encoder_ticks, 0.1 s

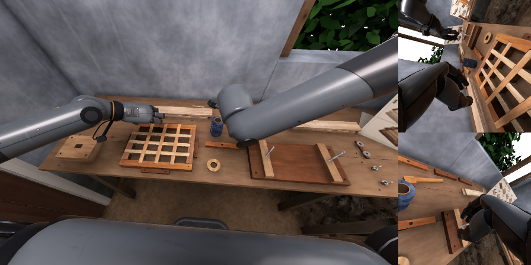R joints 119 57 -118 140 84 -88 145, 423 -153 162, -15 -13 -98, 65 -76 1, 26, tips 17 26 123, 25 68 124, 6 68 125, -13 40 67. L joints -2 88 -10 134 104 -29 -71, 491 212 141, 57 -13 -81, 1 99 -16, 26, tips 17 -26 124, 25 -68 124, 6 -68 124, -13 -40 67. Torso joints 636. Base. Head 4 54. Camera 123 5 581, 59 4 -81, 7 -100 0
3400,2695,709,3646,3000,1046,3699,26,17,26,123,25,68,124,6,68,125,-13,40,67,2025,3052,1933,3569,3232,1721,1238,26,17,-26,124,25,-68,124,6,-68,124,-13,-40,67,636,0,0,2048,2094,2663

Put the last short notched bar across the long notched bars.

3400,2694,709,3647,3000,1046,3701,26,16,26,123,26,69,125,6,68,125,-13,40,67,1915,3031,2097,3502,3374,1627,1098,26,18,-26,123,26,-69,124,6,-69,125,-13,-40,67,636,0,0,2048,2095,2662
